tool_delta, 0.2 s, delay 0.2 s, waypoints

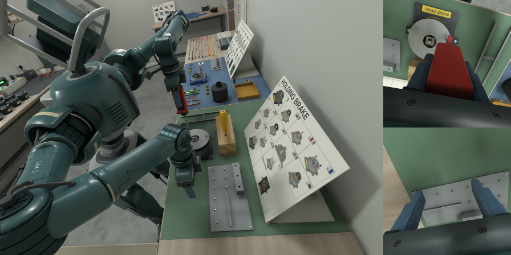R -103 515 335, 0 100 1, 3 -1 100, 70. L -129 390 637, -1 100 0, 3 0 100, 42. Base. Camera 637, -13 64 76, 98 20 0

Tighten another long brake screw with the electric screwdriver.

R501500500502500499500 L500500510500500500490 B501500500
